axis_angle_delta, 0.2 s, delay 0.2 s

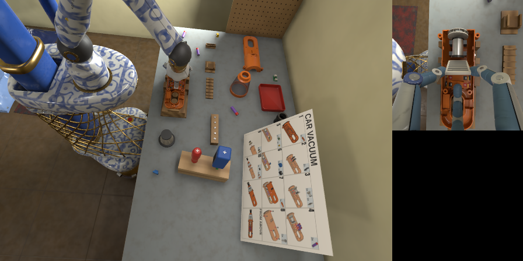R 418 29 882, -7 41 -91, 86 -44 -27, 41, tips 0 -32 146, 29 17 146, -18 10 143. Base. Camera 471 -567 1582, 6 44 -90, 100 5 8

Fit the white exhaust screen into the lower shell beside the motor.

position: -0.1 0.0 -0.3; rotation: -0.94 -0.23 -0.27 0.1; gripper: 2.6; thumb: 0.0 0.8 -0.3; index: -0.8 -1.1 -0.4; middle: 0.0 0.0 0.0
